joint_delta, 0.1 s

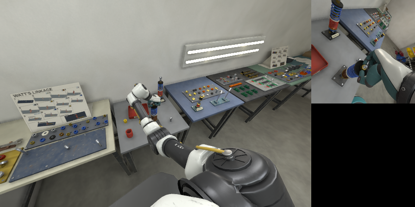R joints 40 1 64 -37 -101 81, 555 -342 242, 0 0 -100, 0 -100 0, 9, tips 17 28 106, 18 61 108, 6 43 74, -10 40 66, -22 39 60. Torso joints 438. Base. Head -32 43. Camera 64 -48 807, 62 -39 -68, -53 -85 0

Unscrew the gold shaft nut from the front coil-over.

R421523647576594249491t501508497i502493496m500500497r500500497l501501498 B500500500 E501500
